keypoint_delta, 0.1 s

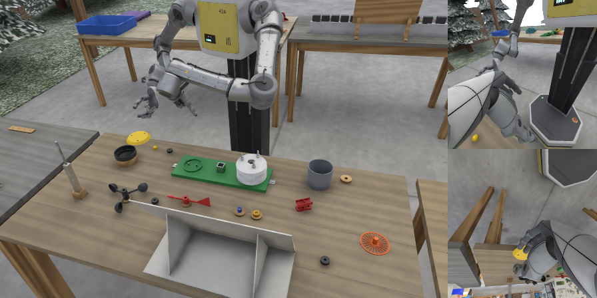R -487 773 1417, -59 10 -80, 36 92 -15, 32, tips 15 26 134, 25 75 135, 7 75 135, -11 43 72. L -192 673 1236, 42 88 21, 48 -2 -88, 59, tips 10 1 134, 16 -102 136, 7 -47 80, -11 -43 71. Base. Camera 847, -4 59 81, 100 7 0

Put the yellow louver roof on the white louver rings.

R504509492526482482517495488t500500500i500500500m500500500r500500500 L500500500t500501500i500500500m500500500r500500500 B500500500
